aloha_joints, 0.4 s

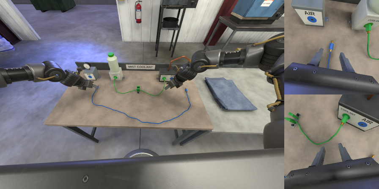R joints 101 37 -123 104 -42 -9 -63, 587 -224 82, 33 23 -92, 59 -80 1, 43. L joints 97 49 -122 95 -36 -14 -61, 637 353 66, 50 -13 -86, -25 -97 0, 53. Torso joints 709. Camera 124 -4 607, 60 -3 -80, -5 -100 0
[1.689, 0.850, -2.132, 1.666, -0.627, -0.242, -1.073, 0.48, 1.768, 0.649, -2.143, 1.817, -0.735, -0.159, -1.095, 0.39, 0.709]

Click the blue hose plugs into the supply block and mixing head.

[1.685, 0.848, -2.133, 1.665, -0.624, -0.245, -1.073, 0.48, 1.778, 0.868, -2.147, 1.980, -0.834, -0.433, -0.746, 0.46, 0.711]
